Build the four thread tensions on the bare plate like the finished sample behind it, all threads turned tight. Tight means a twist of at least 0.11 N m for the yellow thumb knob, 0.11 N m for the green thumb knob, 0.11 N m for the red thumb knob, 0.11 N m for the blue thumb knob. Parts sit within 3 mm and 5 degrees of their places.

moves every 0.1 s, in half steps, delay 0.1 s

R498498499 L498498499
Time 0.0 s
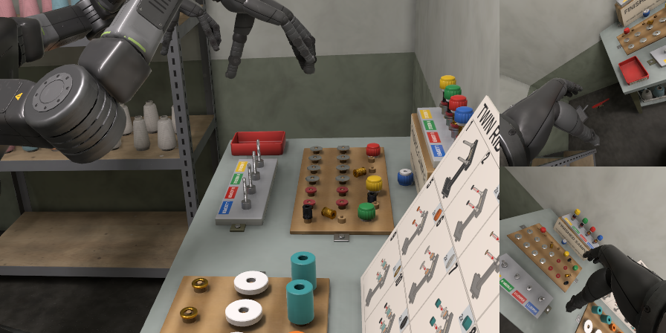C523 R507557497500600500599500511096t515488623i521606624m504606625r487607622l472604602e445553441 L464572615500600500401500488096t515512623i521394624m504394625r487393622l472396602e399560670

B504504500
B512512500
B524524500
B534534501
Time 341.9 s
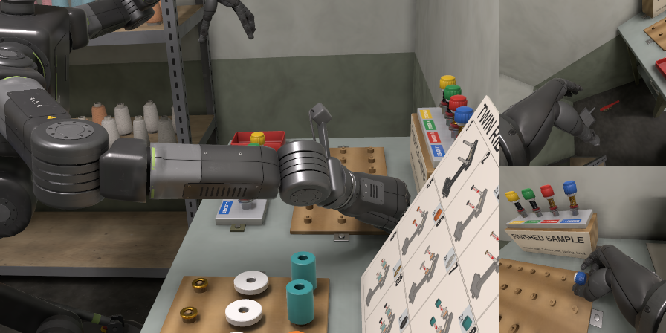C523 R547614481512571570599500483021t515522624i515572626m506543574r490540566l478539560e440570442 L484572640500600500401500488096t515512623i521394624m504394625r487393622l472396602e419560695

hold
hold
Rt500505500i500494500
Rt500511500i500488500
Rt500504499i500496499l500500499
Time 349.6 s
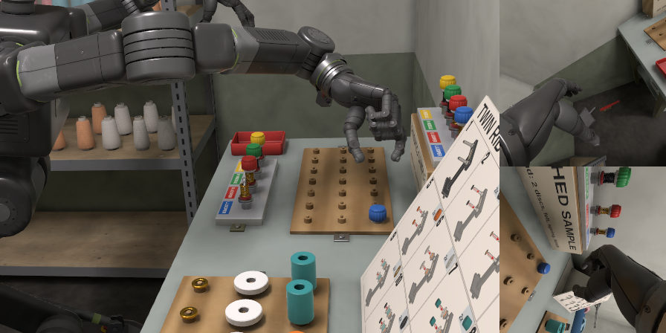C523 R547590483491562422599496486024t515520624i515574625m507544574r490540566l478539560e468542474 L484572640500600500401500488096t515512623i521394624m504394625r487393622l472396602e419560695

R499490498
hold
R498496501
hold
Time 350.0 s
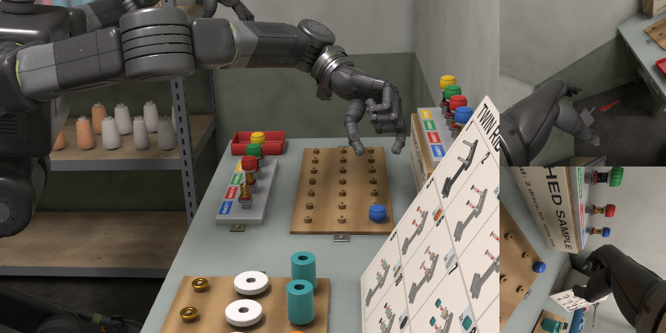C523 R547588483491562422599496486024t515520624i515574625m507544574r490540566l478539560e468541474 L484573640500600500401500488096t515512623i521394624m504394625r487393622l472396602e419560695

hold
Rt500499501i500502501m500500501
Rt500492502i501510502m499500512
Rt500481502i504517502m498514535
Rt501473499i505525499m499537547
Rt501476497i506521497m500558538
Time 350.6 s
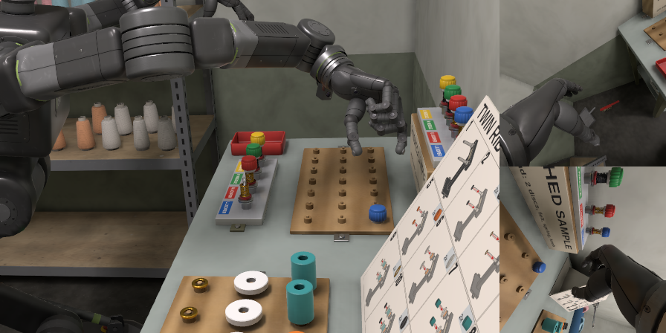C523 R547588483491562422599496486036t514512626i516583627m506544588r490540566l478539560e468540474 L484572640500600500401500488096t515512623i521394624m504394625r487393622l472396602e419560695

Ri505515497m501545518
Rt500493498m501528502
Rm501512499
Ri501500500
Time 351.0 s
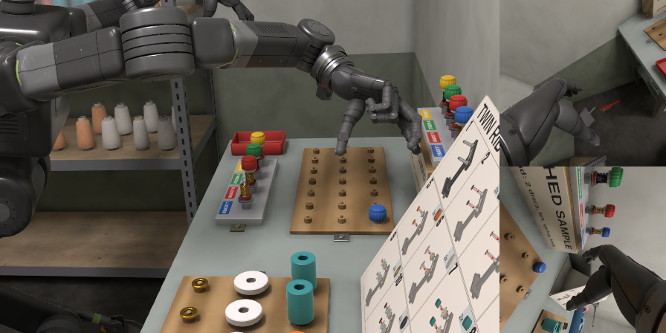C523 R547588483491562422599496486096t515489623i523606624m506599626r490540566l478539560e468540474 L484572640500600500401500488096t515512623i521394624m504394625r487393622l472396602e419560695

R498496499t500508501i500494501m500496500
R498486499t500513501i500489501m500488500
R498472499t500516501i500486501m500488500
R498450501t500514500i500488500m500488500
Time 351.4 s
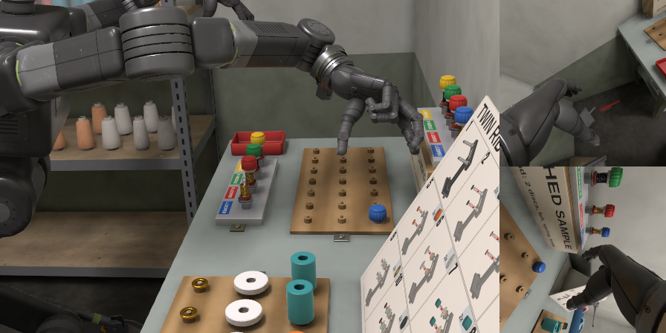C523 R547587483491562422599496486090t515495624i523600625m506600625r490540566l478539560e467540474 L484572640500600500401500488096t515512623i521394624m504394625r487393622l472396602e419560695

R498436499502500499500t500514500i500488500m500488500
R498446499508500500500t500514500i500488500m500488500
R496474495516500497500t500513500i500488500m500488500
R496520493536500496500t500504500i500489500m500489500
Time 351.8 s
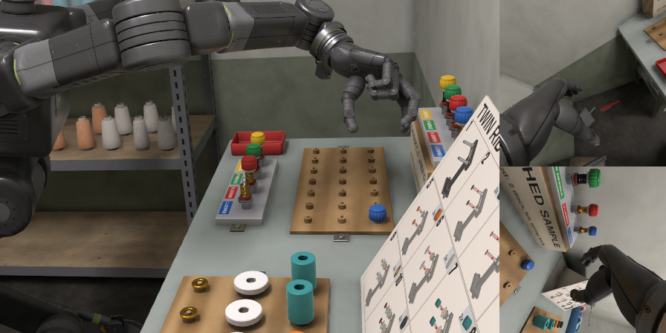C523 R547577483492564423599496486057t515512624i523584625m506584625r490540566l478539560e466536473 L484572640500600500401500488096t515512623i521394624m504394625r487393622l472396602e419560695

R495556489554498493500t500502500i500495500m500495500
R494578485568498491500t500502500i500496500m500495500
R493580483574498489500m500498500
R494578485574498489500t500501500
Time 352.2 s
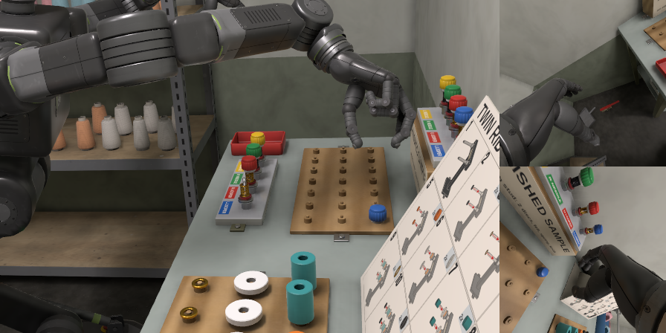C523 R546587483495584447599497486042t515518624i523575625m506575625r490540566l478539560e461541463 L484573640500600500401500488096t515512623i521394624m504394625r487393622l472396602e419560695

R494578487569498488500t500505499i500496499m500496499r500500498l500500499
R495566491555498490500t500501500i500499500m500499500r500500501l501500500
R495554491540498493500r500500501
R497532497522498496500m500502501r500500501l500500501
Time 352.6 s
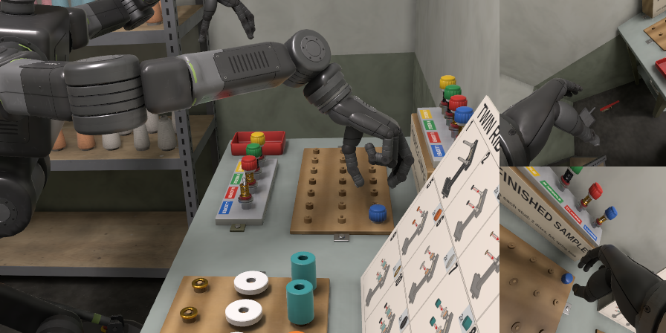C523 R546602482502599489599497486034t515522624i523571625m506571625r490540565l479539559e452551450 L484572640500600500401500488096t515512623i521394624m504394625r487393622l472396602e419560695

R498520499510500499500i500501500m500501500
R498506501504500499500
hold
hold
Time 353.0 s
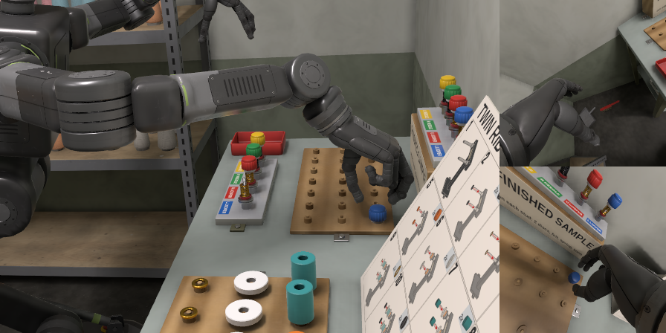C523 R546608481503600499599497486037t515521624i523573625m506573625r490540566l478539560e450554448 L484572640500600500401500488096t515512623i521394624m504394625r487393622l472396602e419560695

R498506501
R499516502
R499526502
R500528500
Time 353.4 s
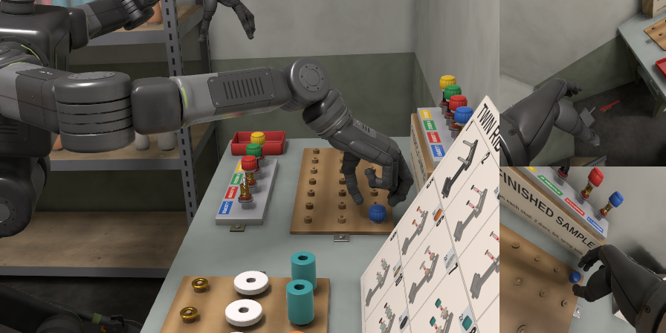C523 R546609482504600499599496486037t515521624i523573625m506573625r490540566l478539560e450555448 L484572640500600500401500488096t515512623i521394624m504394625r487393622l472396602e419560695

R498522501
R498510501
hold
hold
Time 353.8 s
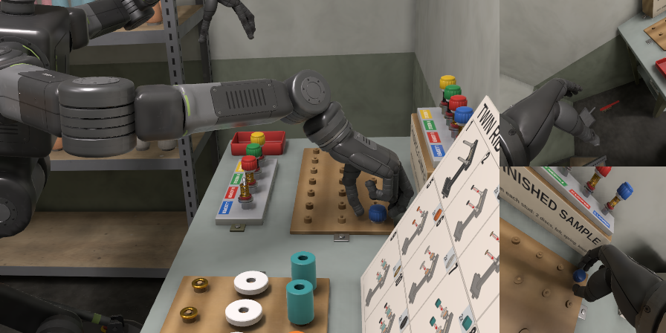C523 R546614482504600499599496486037t515521624i523573625m506573625r490540566l478539560e450556448 L484572640500600500401500488096t515512623i521394624m504394625r487393622l472396602e419560695

R498498501
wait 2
Rt500505500i500495500m500495500
R498498501500498500500t500511500i500489500m500489500
Rt500506500i500494500m500494500
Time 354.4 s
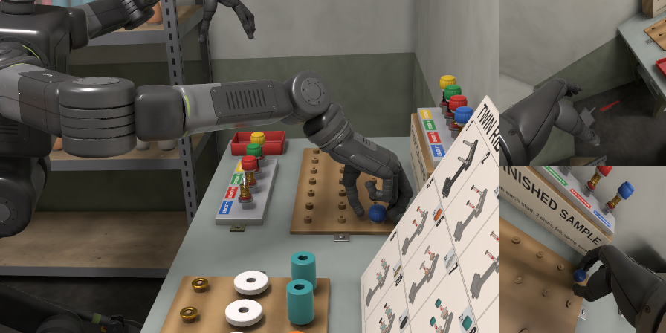C523 R546614482504600499599496486032t515523624i523570625m506570625r490540566l478539560e450557448 L484572640500600500401500488096t515512623i521394624m504394625r487393622l472396602e419560695

Rt500505499m500498499r500500499l501500499
Rt501511497i499497499m500496498r500500497l501500497
R498496501t502518495i499493498m500493497
R496488501t501516495i499492497m500492497r500500497
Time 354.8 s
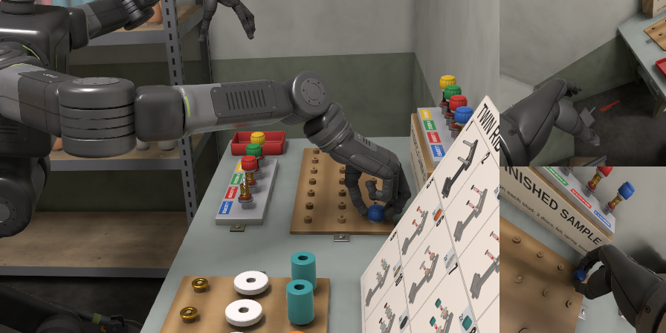C523 R546614482504600499599496487021t515530624i523566625m506566625r490540564l479539558e450557448 L484572640500600500401500488096t515512623i521394624m504394625r487393622l472396602e419560695

R488478503t501516495i499490497m500491497r500500497l501500497
R465472510500496500500
R439470518500488500500r500500497
R414468525500476500500r500500497l500500498
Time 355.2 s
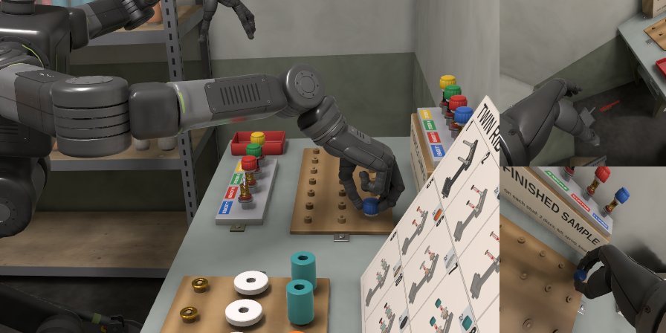C523 R542610483504600499599496488020t515530624i524565625m506565625r490540561l479539555e448556447 L484573640500600500401500488096t515512623i521394624m504394625r487393622l472396602e419560695

R399466532500466500500
R393466533500462500500r500501497l500501498
R395466533501460502500
R395468533501458502500
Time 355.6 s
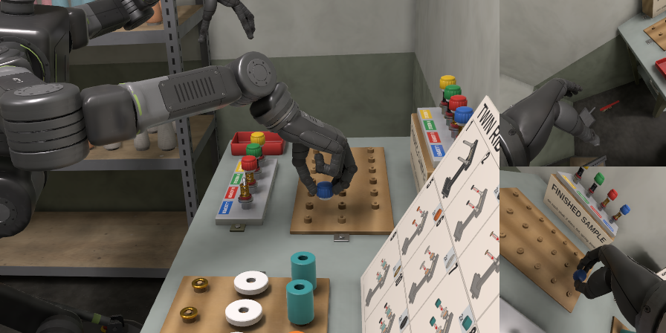C523 R523604489504600500599496510020t515530624i524565625m506565625r490540558l479540553e436555439 L484572640500600500401500488096t515512623i521394624m504394625r487393622l472396602e419560695

R395468533501458502500r500501499l500501499
R397468532501462502500
R403470531501468502500
R420476525501476502500r499501499l500501499
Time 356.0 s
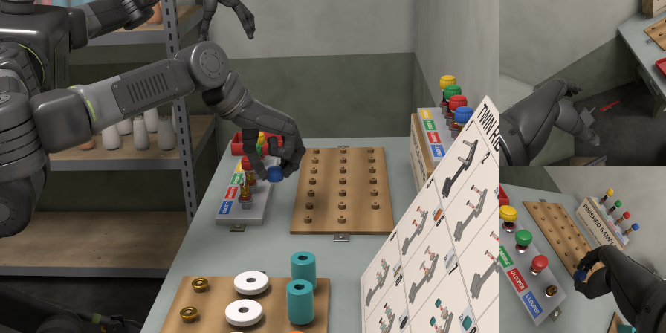C523 R504599495504600501594496535020t515530624i524565625m506565625r490541557l479541552e423557433 L484572640500600500401500488096t515512623i521394624m504394625r487393622l472396602e419560695

R439482520502484499500
R464490513
R483496505
R494500502501498502500
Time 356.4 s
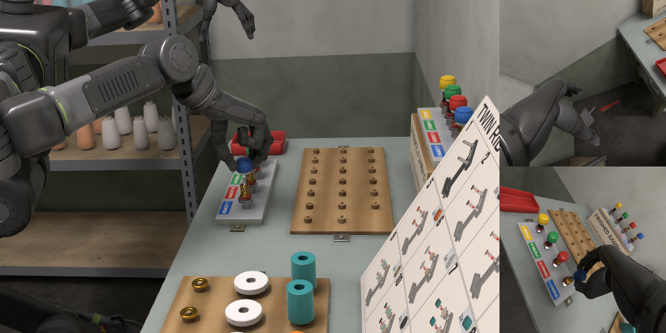C523 R493596498504600502590496543020t515530624i524565625m506565625r490542556l478542551e415558430 L484572640500600500401500488096t515512623i521394624m504394625r487393622l472396602e419560695

R498500501
hold
hold
hold
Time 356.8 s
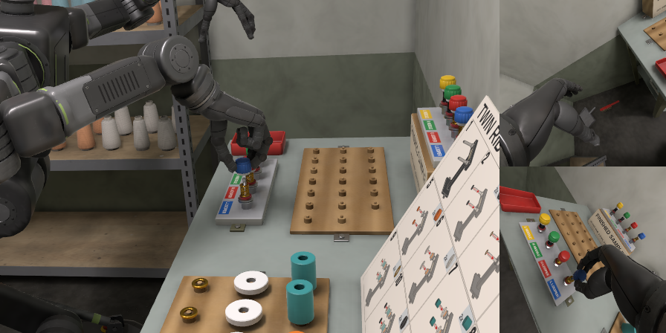C523 R493596498503600502590496544020t515530624i524565625m506565625r490542556l478542551e415558430 L484572640500600500401500488096t515512623i521394624m504394625r487393622l472396602e419560695

R498502501
R496506501
R496510501
R496510501
R498512501
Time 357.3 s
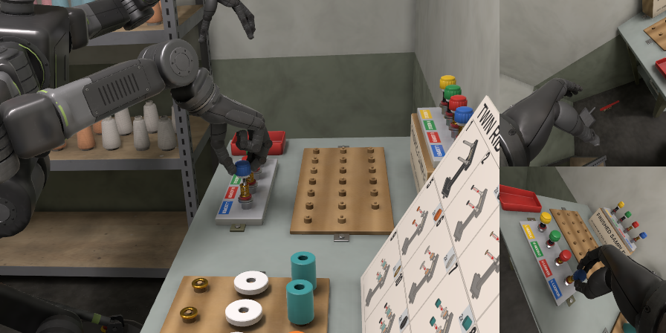C523 R493598498503600502590496544020t515530624i524565625m506565625r490542556l478542551e415558430 L484572640500600500401500488096t515512623i521394624m504394625r487393622l472396602e419560695

R498512501
R498512501
R498508501
hold
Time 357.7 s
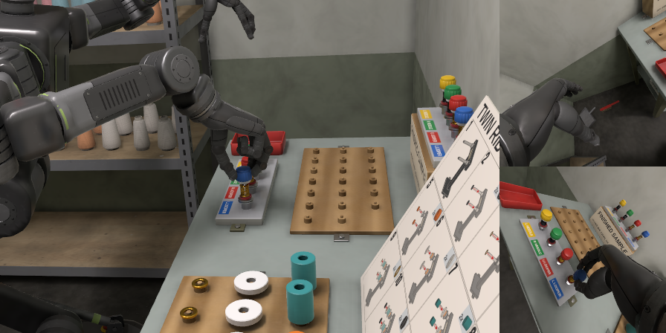C523 R493601498503600502590496544020t515530624i524565625m506565625r490542556l478542551e415558430 L484572640500600500401500488096t515512623i521394624m504394625r487393622l472396602e419560695

hold
R496500501500530500500
R496500501498560501500
R497500503498588501500e551484512
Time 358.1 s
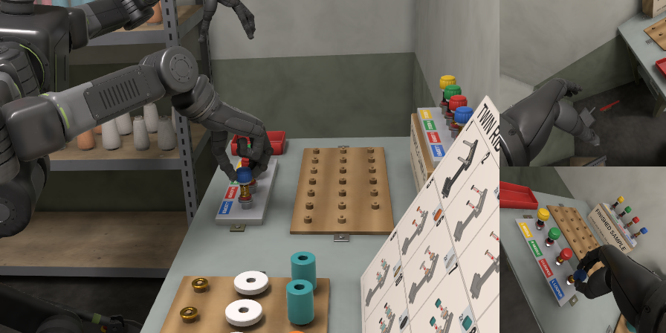C523 R493601498503600502594496534020t515531624i524565625m506565625r490542556l478542551e415558430 L484572640500600500401500488096t515512623i521394624m504394625r487393622l472396602e419560695

R497500503500600500500
R499500504500612500500e605470540
R499500504500620500500
R501500504498626501500e632464574
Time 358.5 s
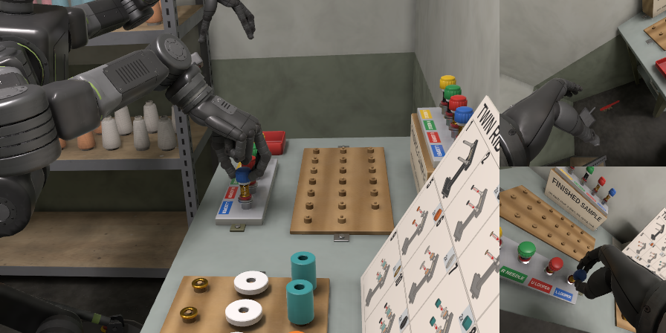C523 R493601499503600500595497469020t515531624i524565625m506565625r490542556l478542551e428555435 L484573640500600500401500488096t515512623i521394624m504394625r487393622l472396602e419559695

R501500504498628501500e623456587
R501500504498626501500e602430591
R501500502498626501500e581418591
R500498500499628502500e558410591 Le498494501
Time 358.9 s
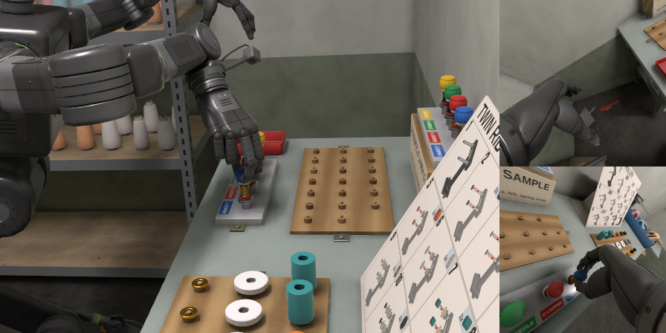C523 R494601499502600498541497409020t514530623i524565625m506565625r490542556l478542551e450546449 L484573640500600500401500488096t515512623i521394624m504394625r487393622l472396602e419560695

R502500499499628502500e544422585
R501498498500628500500e531452564
R501498498500626500500
R501500498500628500500
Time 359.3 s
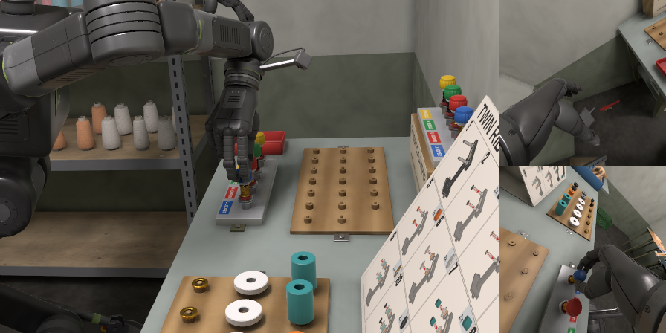C523 R494601499499600497460497409020t514530624i524565625m506565625r490542556l478542551e459532465 L484573641500600500401500488096t515512623i521394624m504394625r487393622l472396602e419559695

R501498496500626500500e509520502
R499498496500626500500t503516496r500501499
R499498496500624500500
R499498496502626499500
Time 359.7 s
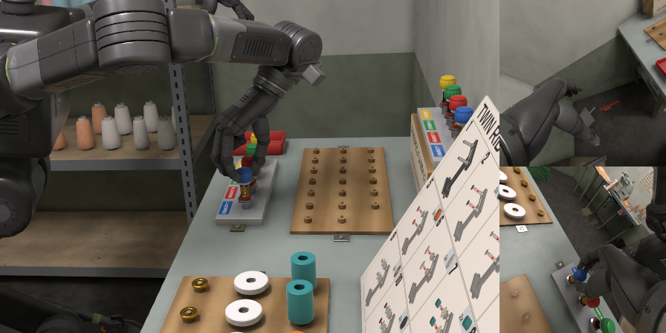C523 R494601498497600499405496469020t515530624i524565625m506565625r490542556l478542551e461535466 L484573640500600500401500488096t515512623i521394624m504394625r487393622l472396602e419559695

R498500494502624499500
R496500495500624500500
R496500495500626500500
R494498495500628500500
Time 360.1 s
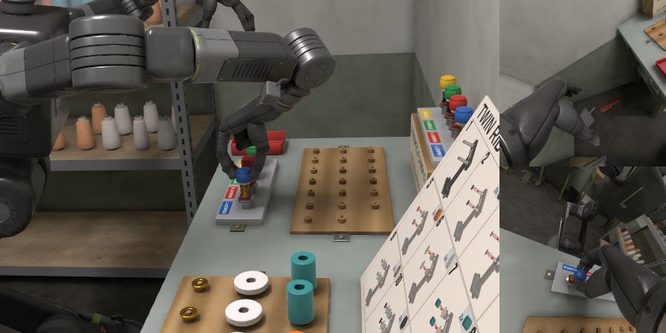C523 R494601498497600501413496549020t515530624i524565625m506565625r490543556l478542551e455539456 L484572640500600500401500488096t515512623i521394624m504394625r487393622l472396602e419559695

R494498495501626498500
R495500497499626498500e395548418
R493500498499624498500t504516495
R493498498502612499500
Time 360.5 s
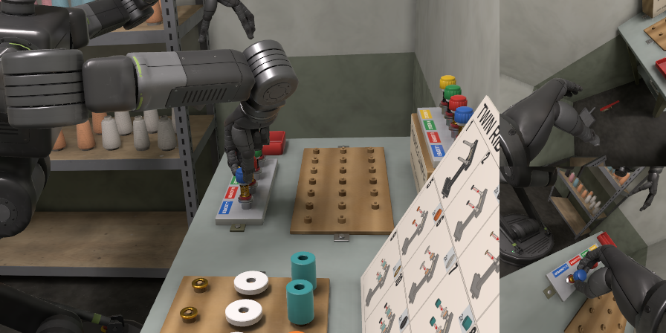C523 R494601498499600503478497598020t514530624i524565625m506565625r490543556l478542551e437544441 L484572640500600500401500488096t515512623i521394624m504394625r487393622l472396602e419559695

R496498499501596498500
R496498501501562498500
R496498501499530498500
hold
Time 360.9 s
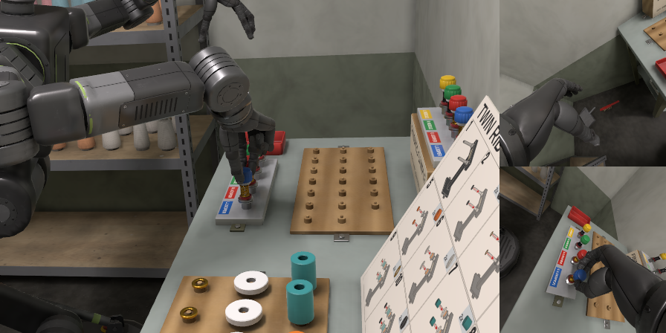C523 R493601498501600504533496594020t515531624i524565625m506566625r490543556l478542551e422552433 L484572640500600500401500488096t515512623i521394624m504394625r487393622l472396602e419559695

hold
R496498499499498498500
hold
hold
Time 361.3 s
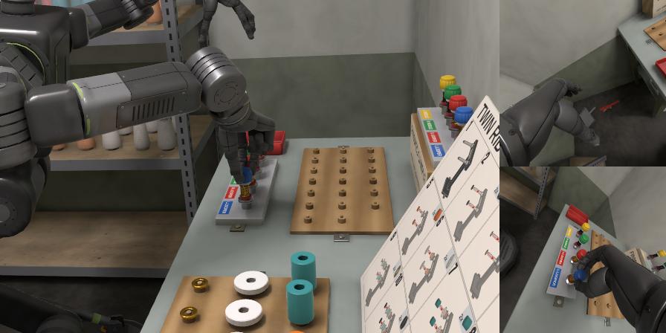C523 R493601498501600504535496594020t515531624i524565625m506566625r490543556l478542551e421552432 L484573640500600500401500488096t515512623i521394624m504394625r487393622l472396602e419559695

R498498501t502510497i499494498m500494498
R498498501500496500500t500502500i500499500m500498500
Rt500499500i500501500m500501500
R498498501498492501500t500499500i500501500m500502500
R498498501498474499500t500498500i500502500m500502500
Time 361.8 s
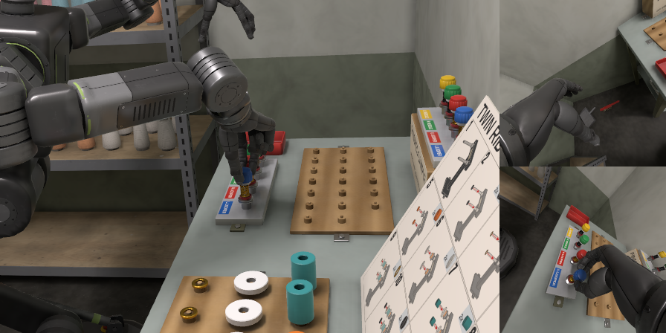C523 R493601498501600504533496594023t515529624i524567625m506567626r490543556l478542551e422552433 L484572640500600500401500488096t515512623i521394624m504394625r487393622l472396602e419559695

R498498501499448498500t500498500i500502500m500502500
R500498500500416500500t500497500i500503500m500503500e568468532
R500498500500392500500
R502496501500378500500i500501500
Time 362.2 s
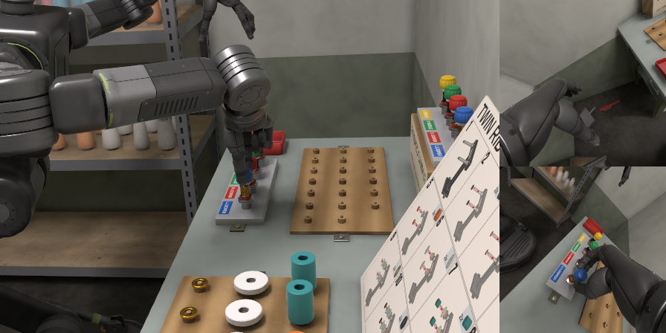C523 R493601497500600503494497600028t515527624i524570625m506570626r490543556l478542551e429549435 L484572640500600500401500488096t515512623i521394624m504394625r487393622l472396602e419559695

R501496504500374500500t500498500m500500499r500499502l500499501
R501496504500376500500t500498500m500499500r500498506l501498505e595476576
R499496502500374500500t500498500r500499505l500498504 Le502504499
R499496502499374498500t500498500r500499503l501498504
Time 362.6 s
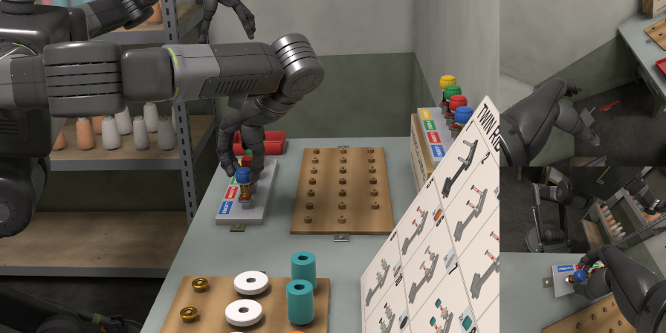C523 R494601498497600503423496563031t515525624i524570625m506570625r490541559l478540554e448544448 L484572640500600500401500488096t515512623i521394624m504394625r487393622l472396602e419559695

R499498502498374499500r500498503l500499505
R501498502498374499500r500498504e545474562
R499498502498376501500e533462555
R497496503500374500500r500500502e515450544
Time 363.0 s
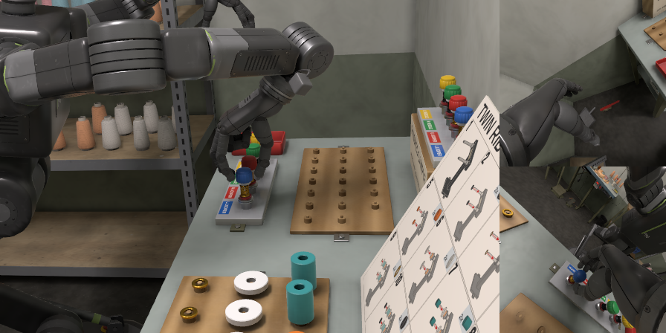C523 R494601498497600500401497485032t515523624i524570625m506570625r490539564l478539559e459541460 L484572640500600500401500488096t515512623i521394624m504394625r487393622l472396602e419559695

R496498501500374500500r500501501e504456528
R498496501499374498500r500501501
R498496499500374500500r500501501
R496500501500374500500e476486476
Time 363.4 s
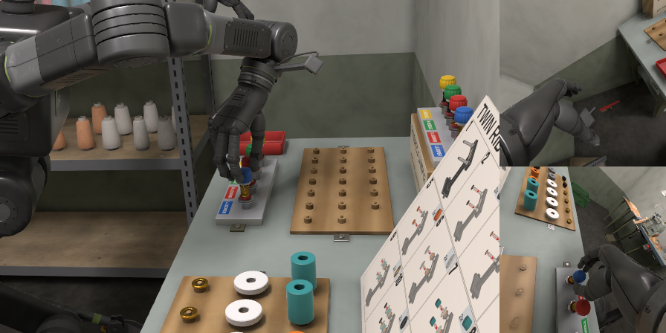C523 R494600499498600497445497416032t515523624i524570625m506570625r490540565l478539559e460533466 L484572640500600500401500488096t515512623i521394624m504394625r487393622l472396602e419559695

R496500499500376500500
R496498499500374500500
R496496499500376500500
R496498499500376500500
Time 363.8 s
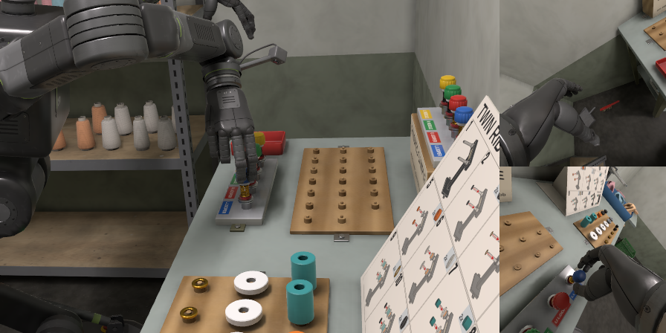C523 R494600499500600497526497403032t515523624i524570625m506570625r490540566l478539559e454531459 L484573640500600500401500488096t515512623i521394624m504394625r487393622l472396602e419559695

R496498499499376498500
R498500499500376500500
R497498497500376500500
R498500494500382500500
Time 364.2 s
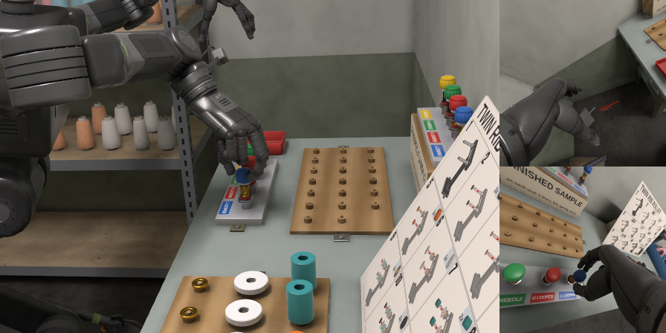C523 R493601499502600498589497454032t515523624i524570625m506570625r490540566l478539559e438539443 L484572640500600500401500488096t515512623i521394624m504394625r487393622l472396602e419559695

R499498496501390498500
R499498496501402498500
R501498498502416499500
R501498498502442499500
